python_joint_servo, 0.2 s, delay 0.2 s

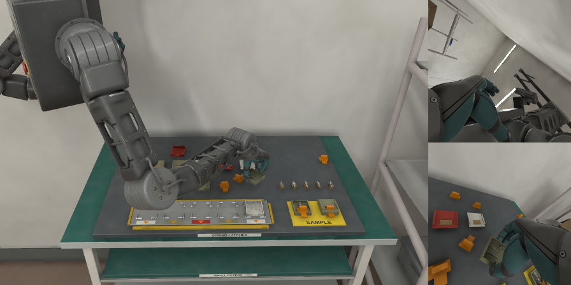R joints 3 31 -21 97 26 -52 7, 511 -242 88, -1 1 -100, 96 29 0, 51, tips 15 14 124, 24 79 125, 7 79 125, -10 41 57. L joints -54 13 -7 138 155 -81 13, 147 147 518, -40 -20 90, -79 57 -22, 96, tips 15 12 123, 21 -106 124, 4 -106 125, -13 -107 122. Torso joints 567. Base. Camera -119 -1053 873, 42 73 -54, 87 -50 0
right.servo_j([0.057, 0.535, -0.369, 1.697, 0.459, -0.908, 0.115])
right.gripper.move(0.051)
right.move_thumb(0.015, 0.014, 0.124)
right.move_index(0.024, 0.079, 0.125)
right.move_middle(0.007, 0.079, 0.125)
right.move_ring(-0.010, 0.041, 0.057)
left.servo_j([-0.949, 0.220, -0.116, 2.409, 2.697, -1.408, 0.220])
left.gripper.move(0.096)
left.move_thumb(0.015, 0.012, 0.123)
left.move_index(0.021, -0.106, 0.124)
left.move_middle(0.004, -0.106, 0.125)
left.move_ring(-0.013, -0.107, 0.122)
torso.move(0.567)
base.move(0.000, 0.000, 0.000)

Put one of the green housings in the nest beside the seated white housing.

right.servo_j([-0.370, 0.350, -0.146, 2.035, -0.136, -1.094, 0.718])
right.gripper.move(0.036)
right.move_thumb(0.016, 0.036, 0.120)
right.move_index(0.023, 0.069, 0.124)
right.move_middle(0.006, 0.069, 0.123)
right.move_ring(-0.010, 0.042, 0.056)
left.servo_j([-0.948, 0.219, -0.117, 2.408, 2.697, -1.407, 0.220])
